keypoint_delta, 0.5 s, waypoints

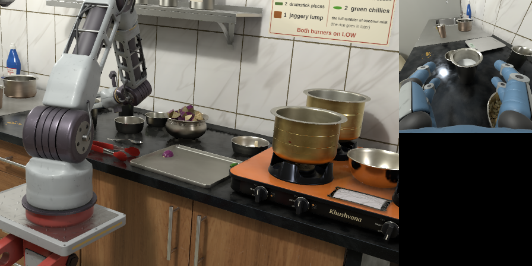R -342 398 1761, -63 34 70, 75 0 67, 111, tips 18 -64 148, 18 63 148, -18 62 148, -18 -62 148. Camera 509, 2 27 96, 100 -6 0

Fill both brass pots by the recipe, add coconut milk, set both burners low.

R492517510506501506495501496t500503499i500498499m500498499r500501499
